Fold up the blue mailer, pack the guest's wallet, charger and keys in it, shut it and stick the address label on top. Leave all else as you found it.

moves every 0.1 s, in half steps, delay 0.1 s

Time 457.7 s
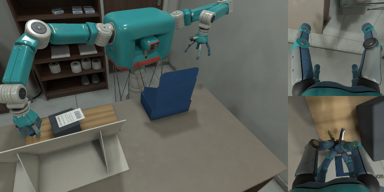C541 R391654367500600500585500447030t500484622i507500616m500527622r497500615e389576436 L592622509501600500402501519126t500573623i572500623m500427623r427500623e635567567

R533430547502498499500
R550444555502496499500
R567464560500496500500
R581478565e479496537
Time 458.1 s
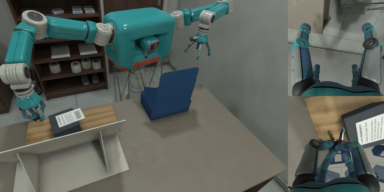C541 R398639376500600500586500448030t500484622i507500616m500527622r497500615e384570446 L592622509501600500402501519126t500573623i572500623m500427623r427500623e635567567

R588490569500496500500
R593496564
R594498566502496499500t500514492
R594498566
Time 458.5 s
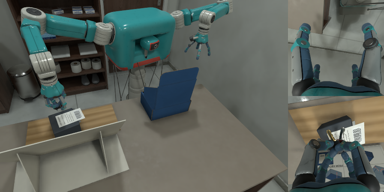C541 R416636390499600499587500450030t500484622i507500616m500527622r497500615e381569452 L592622509501600500402501519126t500573623i572500623m500427623r427500623e635567567

R593498564502498499500
R594498566502496499500
R596498565
R593498564499496498500
